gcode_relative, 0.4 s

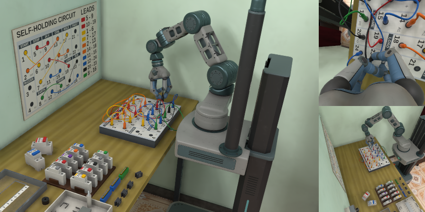R 367 -242 51, -31 22 -93, 76 -54 -38, 0, tips 0 28 121, 12 0 154, 0 45 157, -13 0 155. Base. Camera -161 1314 870, 29 -83 -47, -93 -36 6

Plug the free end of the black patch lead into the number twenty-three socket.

G91 G1 X-27.1 Y18.6 Z-6.9 A5.3 B7.4 C0.3 S0.0
